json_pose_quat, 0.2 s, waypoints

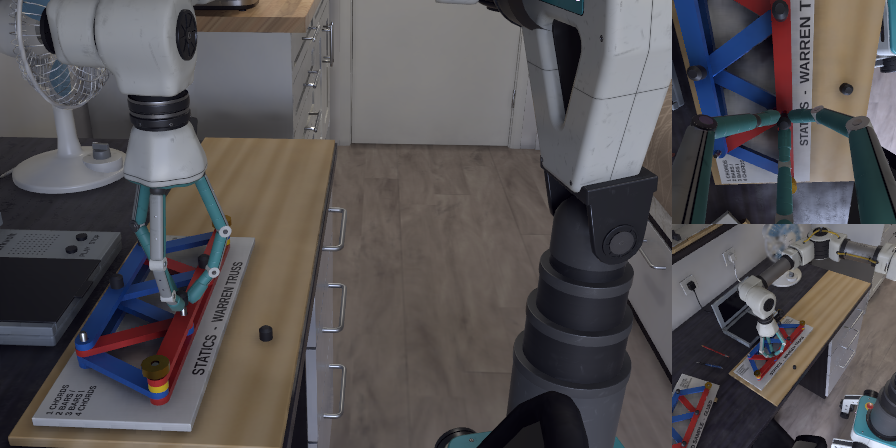R 539 63 82, 0 0 -100, -69 72 0, 10, tips 0 -11 199, 10 6 199, -10 7 199. Base. Camera 495 778 513, -16 -88 -44, -98 19 0
{"arm": {"position": [0.539, 0.063, 0.082], "rotation": [0.001, -0.373, 0.928, -0.001], "gripper": 0.010, "thumb": [0.000, -0.011, 0.199], "index": [0.010, 0.006, 0.199], "middle": [-0.010, 0.007, 0.199]}, "base": [0.000, 0.000, 0.000]}

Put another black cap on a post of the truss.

{"arm": {"position": [0.538, 0.061, 0.076], "gripper": 0.000, "thumb": [0.000, -0.001, 0.196], "index": [-0.003, -0.002, 0.193], "middle": [0.002, -0.002, 0.194]}}
